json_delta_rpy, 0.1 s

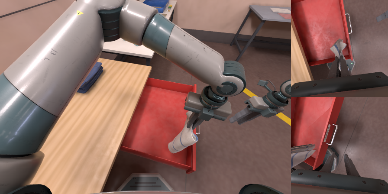R 425 -472 887, 2 25 -97, -6 -97 -25, 39. L 357 -196 978, 1 5 -100, -33 -94 -5, 8. Base. Head 0 50. Camera 131 -4 1435, 64 0 -77, 0 -100 0

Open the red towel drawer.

{"right": {"position": {"x": -5.2, "y": -2.7, "z": 5.0}, "rotation": {"roll": -0.5, "pitch": -0.3, "yaw": 0.6}}, "left": {"position": {"x": -2.0, "y": -5.4, "z": -7.0}, "rotation": {"roll": 0.0, "pitch": 0.1, "yaw": 0.5}, "grip": 0.03}}
